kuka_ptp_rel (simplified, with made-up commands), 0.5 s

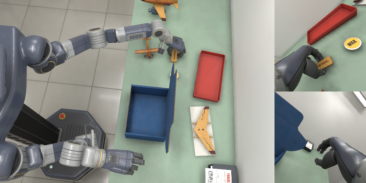R joints -27 57 17 121 -22 -106 -13, 514 -153 303, 47 0 -88, 88 -1 47, 24, tips 15 27 124, 24 67 126, 6 66 125, -10 40 66, -21 39 60. L joints 45 67 -52 39 58 -57 -19, 671 464 16, 2 0 -100, -100 0 -2, 30, tips 15 -21 125, 24 -65 126, 6 -66 125, -10 -40 66, -22 -39 60. Torso joints 502. Base. Camera 532 -238 1224, -4 36 -93, 99 10 0

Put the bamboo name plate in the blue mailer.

R: GRIP(23.7)
L: PTP_REL {A1 0.70, A2 3.47, A3 1.25, A4 3.11, A5 -0.43, A6 -5.36, A7 2.63}
L: GRIP(12.9)
L: SET_thumb({thumb_x 0.8, thumb_y -14.9, thumb_z -2.8})
L: SET_index({index_x -1.1, index_y 4.1, index_z -1.9})
L: SET_middle({middle_x -0.6, middle_y 5.5, middle_z -2.0})
L: SET_ring({ring_x 0.1, ring_y 0.1, ring_z -4.2})
L: SET_little({little_x 1.0, little_y -1.1, little_z -4.9})
